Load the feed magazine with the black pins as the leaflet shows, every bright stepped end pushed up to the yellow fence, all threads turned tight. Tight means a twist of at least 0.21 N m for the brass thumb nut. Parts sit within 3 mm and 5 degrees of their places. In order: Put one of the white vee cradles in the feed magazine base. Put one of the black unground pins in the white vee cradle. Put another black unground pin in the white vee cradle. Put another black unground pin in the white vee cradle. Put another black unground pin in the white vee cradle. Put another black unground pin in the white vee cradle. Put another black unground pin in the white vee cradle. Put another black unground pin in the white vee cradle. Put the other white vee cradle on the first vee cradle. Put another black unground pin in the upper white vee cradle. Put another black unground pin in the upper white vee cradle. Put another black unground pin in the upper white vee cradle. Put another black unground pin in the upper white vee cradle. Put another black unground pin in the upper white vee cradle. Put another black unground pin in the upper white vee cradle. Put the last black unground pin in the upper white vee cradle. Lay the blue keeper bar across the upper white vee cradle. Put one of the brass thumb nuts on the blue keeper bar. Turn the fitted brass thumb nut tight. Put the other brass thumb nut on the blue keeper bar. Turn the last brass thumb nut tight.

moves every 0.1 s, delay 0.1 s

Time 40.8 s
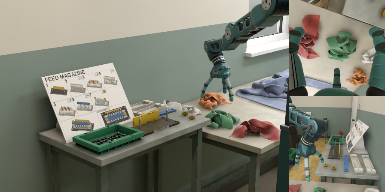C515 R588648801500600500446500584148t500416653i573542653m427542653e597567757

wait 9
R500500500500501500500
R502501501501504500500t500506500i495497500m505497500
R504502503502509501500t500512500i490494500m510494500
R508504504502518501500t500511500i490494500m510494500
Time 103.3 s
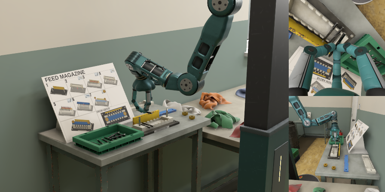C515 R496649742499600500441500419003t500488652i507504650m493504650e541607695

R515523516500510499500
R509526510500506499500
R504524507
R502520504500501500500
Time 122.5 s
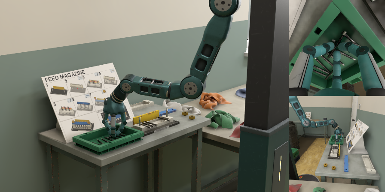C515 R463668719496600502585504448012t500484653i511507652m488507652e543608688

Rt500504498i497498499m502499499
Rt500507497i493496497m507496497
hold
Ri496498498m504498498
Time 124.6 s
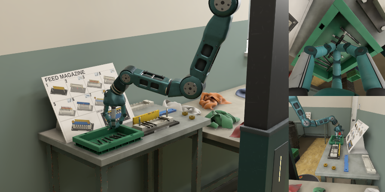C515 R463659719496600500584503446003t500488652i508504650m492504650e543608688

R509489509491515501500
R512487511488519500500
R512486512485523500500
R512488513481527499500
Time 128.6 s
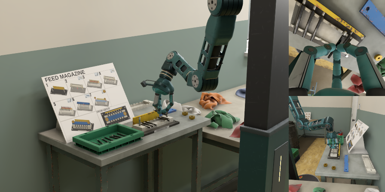C515 R515657761496600508567497574003t500488651i508504650m492504650e557607708

R501517504494503497500
R500511502498501499500
R499507501
R498503502
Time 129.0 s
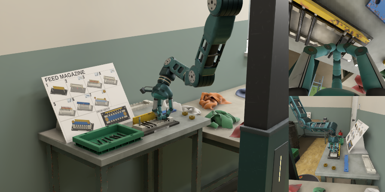C515 R515664763500600500570500571003t500488651i508504650m492504650e554604715

R497502502
R498500502
R499500501
hold
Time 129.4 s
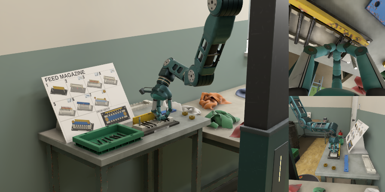C515 R515665763500600500570500571003t500488651i508504650m492504650e554604715

hold
Rt500503498i499499499m501499499
Rt500500499i502501501m498501501
Rt500497501i506503502m495503502
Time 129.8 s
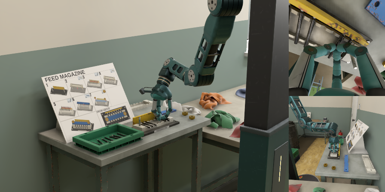C515 R515665763500600500570500571003t500488651i508504650m492505650e554604715

Rt500496501i507504502m494504502
hold
hold
R500499500
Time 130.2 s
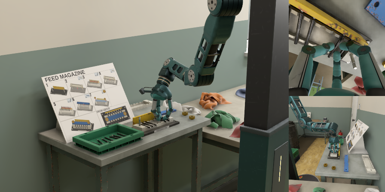C515 R514665763500600500570500571015t500484652i514508652m486508652e554604715

hold
R500495500
R499491499
R496485496502500501500
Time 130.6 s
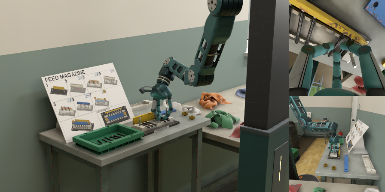C515 R514663763500600500570500571016t500484652i515508652m486508652e554604716

R492478490506499503500
R485473482510498505500
R477471474511496507500
R470474468510495507500
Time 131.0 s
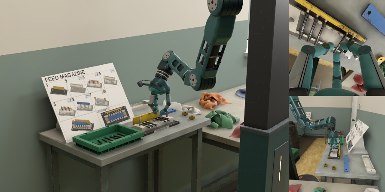C515 R510654759495599510569496573016t500484652i515509652m486508652e555606709

R465480464506494506500
R462488462502493504500
R460494460499493503500
R460500460497493502500
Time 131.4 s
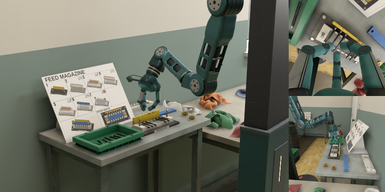C515 R495647744486598517562495578016t500484652i515509652m486508652e554609700

R461506461495493501500
R462513463492494498500
R464521466490495494500
R469525471490496492500
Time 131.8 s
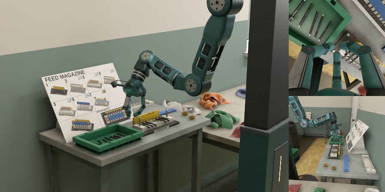C515 R479650728487599508555501583016t500484652i515509652m486508652e548608698

R475524478491497491500
R483519485493498493500
R490511491
R496505495499499500500
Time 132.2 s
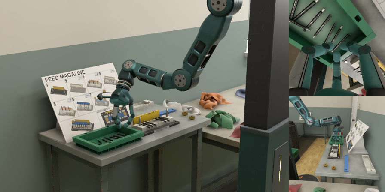C515 R470659719498600496552504585016t500484652i515509652m486508652e537604701

hold
hold
hold
R500501500
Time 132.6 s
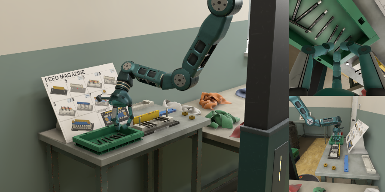C515 R470660718498600496552504586016t500484652i515509652m486508652e536603701

R500503500t500501499i498499499m502499499
R500506500t500504498i494497497m506497497
R500511500500501500500t500501500i499499500m501500500
R500516500t500502500i497498499m503498499
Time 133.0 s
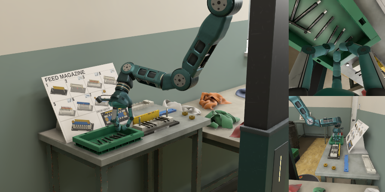C515 R470661718498600496552505586010t500486651i512507651m489506651e536603701

R501518500500501500500t500505498i494496497m506497497
R500516500t500499501i501501501m498501501
R500512501
R500508500m495503503
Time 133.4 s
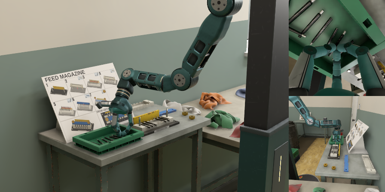C515 R470668718498600496553505585007t500487651i510506650m490506650e536603701

R500505500
R500504500
Ri502501501
hold
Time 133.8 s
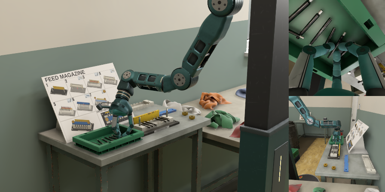C515 R470669718497600496553505585012t500485652i512507651m488507652e536603701

hold
Rt500501500i501501501
Ri500500501m500500501
Rt500504498i496498498m504498498
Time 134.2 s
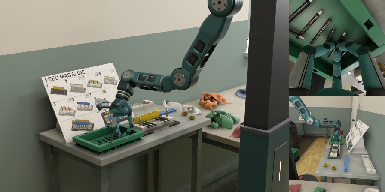C515 R470669718498600496553504585012t500486652i512507651m488507652e535603701

Rt500507497i492495496m508495496
Rt500507497
Rt500503499i497498499m503498499
hold
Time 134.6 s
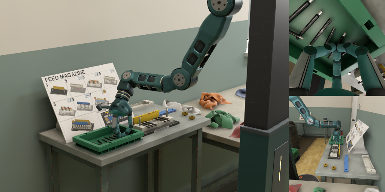C515 R469670718497600496553505585003t500489651i508505650m492505650e535603701

hold
R501501500
R501499500
R500494499
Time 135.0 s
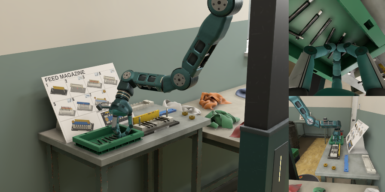C515 R470670719497600496553505585004t500488651i508505650m492505650e536603701

R500487499
R500480500
R501477500
R500481500
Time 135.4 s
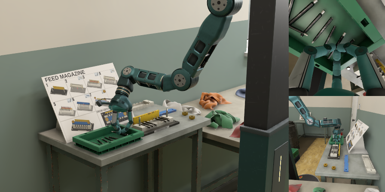C515 R470664718498600496553505585004t500488651i508505650m492505650e536604701

R500487500
R499493500
hold
hold
